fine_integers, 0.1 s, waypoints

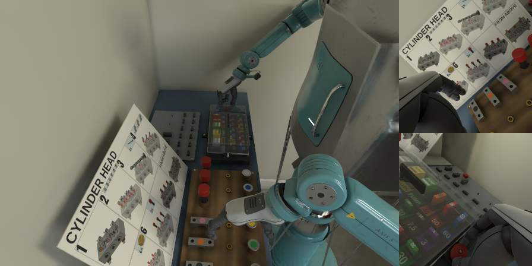R 326 -362 36, -7 23 -97, 96 29 0, 8, tips 12 30 124, 16 63 125, 7 44 66. L 306 274 147, -3 0 -100, -100 0 3, 96, tips 15 12 123, 21 -106 124, 4 -106 125. Base. Camera 374 547 647, 6 -76 -64, -100 -8 0
32618,-36151,3556,-17511,-23596,-2106,829,1234,3008,12361,1611,6282,12505,681,4393,6616,30628,27433,14678,22074,-22076,-317,9600,1514,1197,12310,2122,-10566,12424,412,-10619,12530,0,0,0

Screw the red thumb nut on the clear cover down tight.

32623,-35954,3550,-19354,-22218,-2462,0,1834,5291,11568,1922,4088,11677,680,4392,6410,30585,27390,14737,22089,-22095,-198,9600,1513,1197,12310,2122,-10566,12424,412,-10619,12530,-23,-70,-3
